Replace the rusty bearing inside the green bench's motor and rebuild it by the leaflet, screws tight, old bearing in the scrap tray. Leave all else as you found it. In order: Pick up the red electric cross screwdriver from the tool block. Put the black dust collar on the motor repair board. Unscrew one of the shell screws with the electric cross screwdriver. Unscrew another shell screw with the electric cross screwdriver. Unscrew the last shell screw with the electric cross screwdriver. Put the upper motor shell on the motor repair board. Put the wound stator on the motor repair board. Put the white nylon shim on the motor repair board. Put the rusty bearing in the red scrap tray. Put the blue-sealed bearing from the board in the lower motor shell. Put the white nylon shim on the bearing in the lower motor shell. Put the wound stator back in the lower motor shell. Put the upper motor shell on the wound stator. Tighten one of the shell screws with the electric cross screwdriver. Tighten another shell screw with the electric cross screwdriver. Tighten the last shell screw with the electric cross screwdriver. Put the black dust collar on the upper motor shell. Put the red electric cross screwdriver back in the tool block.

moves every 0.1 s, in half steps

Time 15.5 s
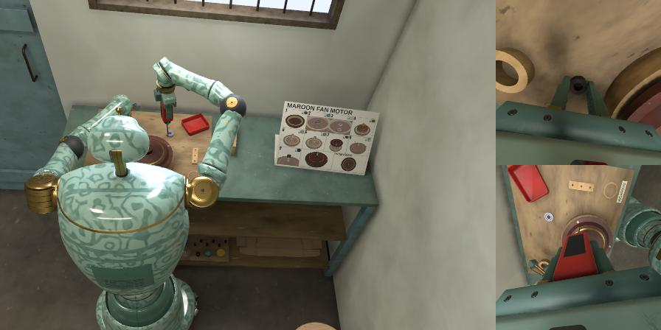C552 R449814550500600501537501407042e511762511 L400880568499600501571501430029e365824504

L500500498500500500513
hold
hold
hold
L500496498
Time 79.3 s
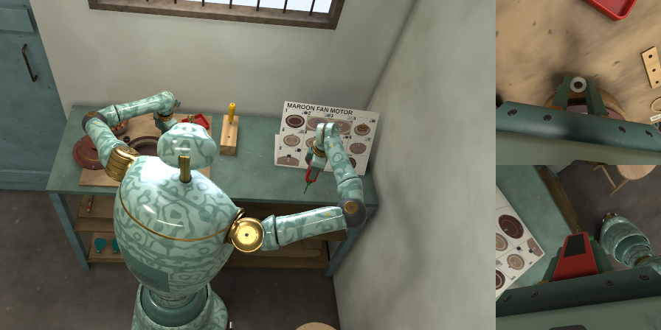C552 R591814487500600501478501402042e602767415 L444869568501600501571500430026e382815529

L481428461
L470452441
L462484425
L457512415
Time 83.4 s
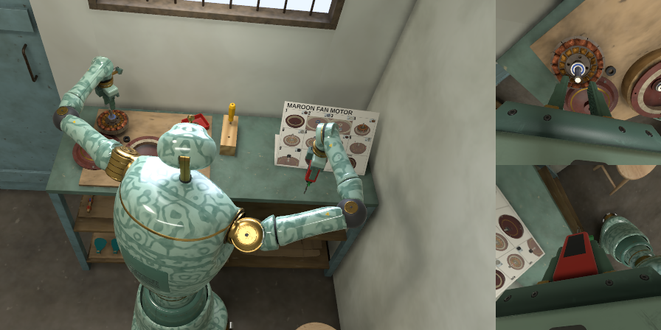C552 R591814487500600501478501402042e602767415 L382849586501600500571500429034e363798516

hold
L500512500502500500500
L500536500
L498556500
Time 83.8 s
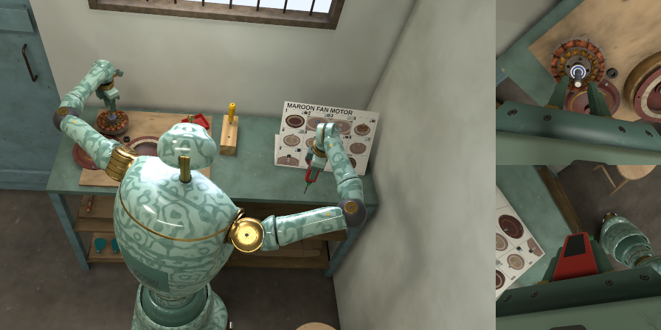C552 R591814487500600501478501402042e602767415 L382854587501600501571500429034e363798516

L498560500
L498552500
L500538500
L500524498
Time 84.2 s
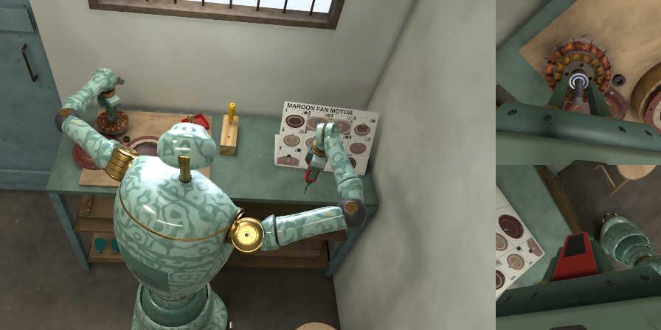C552 R591814487500600501478501402042e602767415 L382864587501600501571500429034e364801516

hold
hold
hold
L498498500500500500466
hold
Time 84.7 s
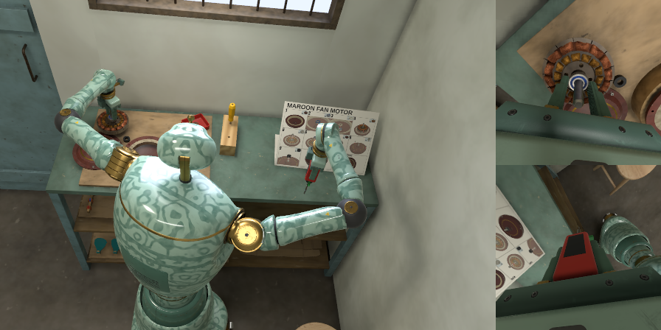C552 R591814487500600501478501402042e602767415 L382865587501600501571500429025e364801516

hold
hold
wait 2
L500470498
L502440496
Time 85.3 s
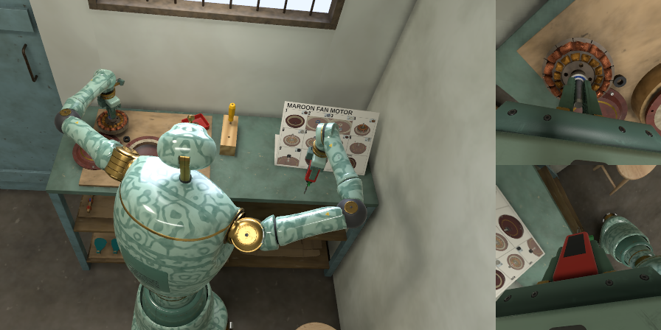C552 R590814487500600501478501403042e602767415 L382864587501600500571500429013e364801516

L515414483
L533402467
L554424444
L570454430
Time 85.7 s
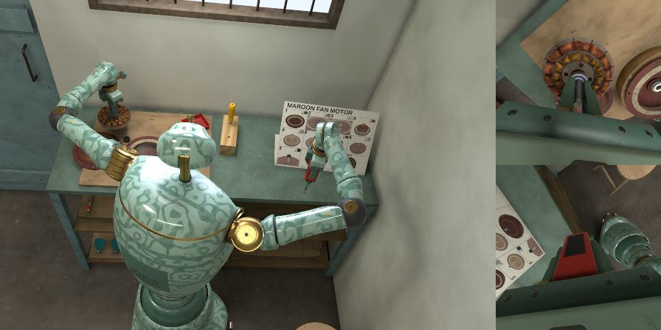C552 R590814487501600501478501402042e602767415 L388850580500600501571500430013e360794512

L577478419
L579480419
L579480417
L581482417
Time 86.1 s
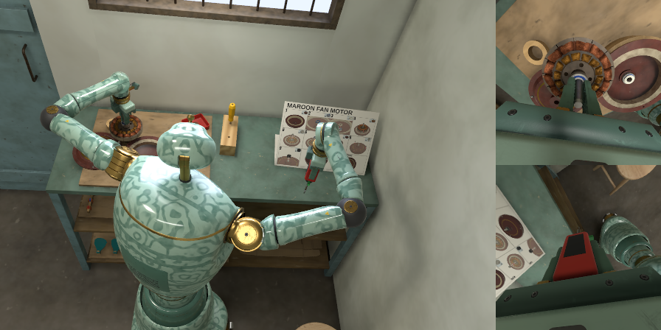C552 R590814487501600501478501402042e602767415 L404849563500600501571500430013e357789507

L581482417
L579484419
L577490419
L574500426
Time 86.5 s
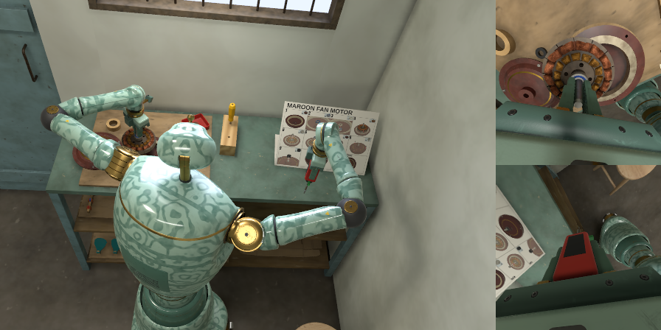C552 R590814487501600501478501402042e602767415 L420848546500600501571500430013e357790508

L554514444
L533524467
L514514486500500500500
hold
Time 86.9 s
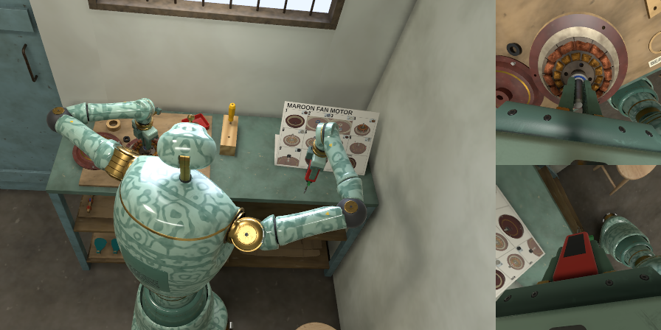C552 R590814487500600501478501402042e602767415 L428855538501600501571500430013e360795512

L500486498
hold
hold
hold
L498490496
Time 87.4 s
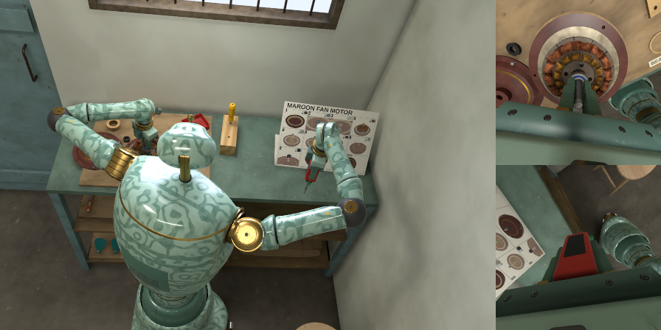C552 R590814487501600501478501402042e602767415 L428855538501600501571500430013e360795512

L500496496
L500504496
L500506496
L498506496
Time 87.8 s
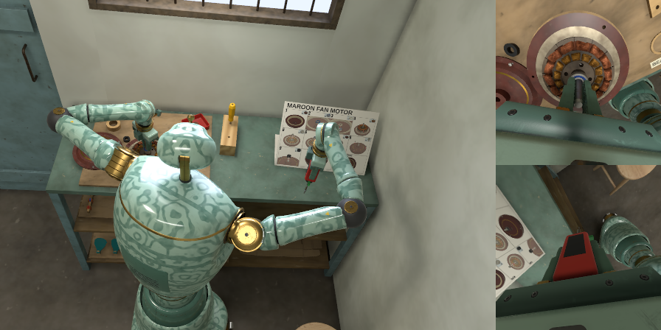C552 R591814487500600501478501402042e602767415 L429856538501600501571500430013e360795512

L498514498
L498520498
hold
L498520498
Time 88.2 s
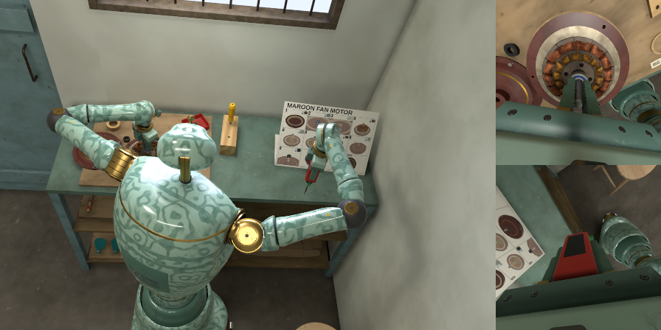C552 R591814486500600501478501402042e602767415 L428857538501600502571500430013e360795512

L498520498
hold
L498516498
L498492498
L498462498
L500424498
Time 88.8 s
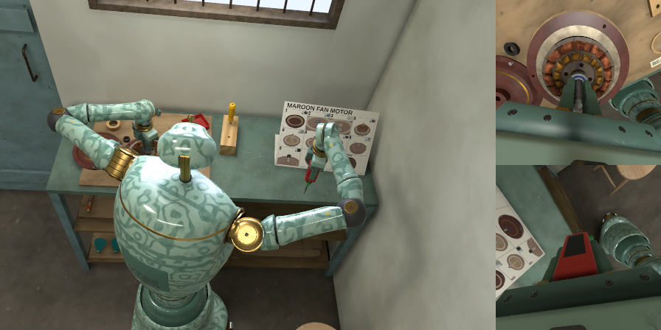C552 R591814487500600501478501402042e602767415 L428855538500600500571500430013e360795512

L504390496
L506382496
L504388500504500498500
L502408502
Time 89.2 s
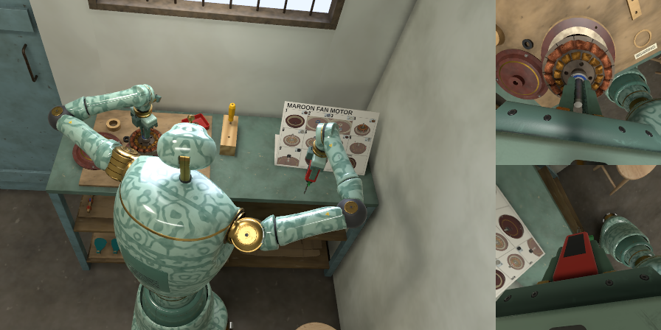C552 R591814487500600501478501402042e602767415 L428834537500600500571500430013e361794514

L502430500
L502456498
L502476498504500498500
hold
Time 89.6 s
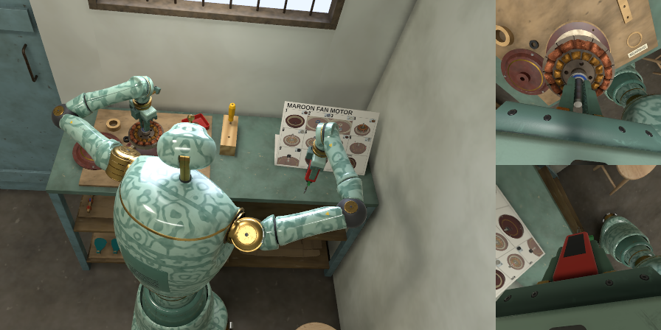C552 R591814487501600501478501402042e602767415 L429825538501600502571501430013e363794516

hold
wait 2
L500490496
L498490494
hold
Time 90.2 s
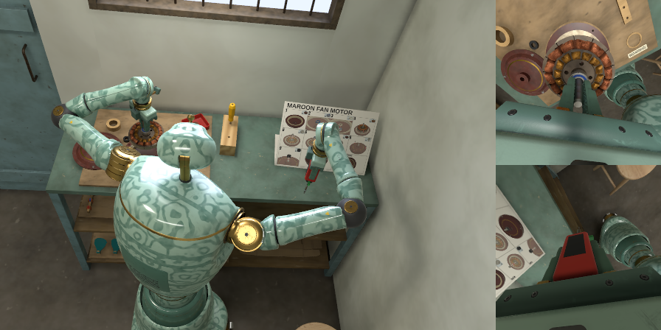C552 R591814487500600501478501402042e602767415 L429826537501600502571501430013e363794515

hold
hold
L500510498
L498534498
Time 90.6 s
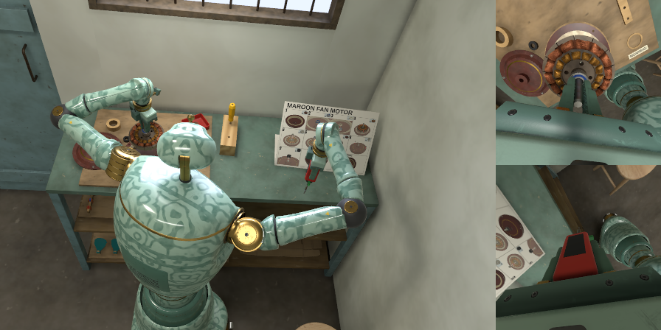C552 R591814487500600501478501402042e602767415 L429829538501600503571501430013e362794515

L496556496498500500500
L494568496
L494572496
L494568496
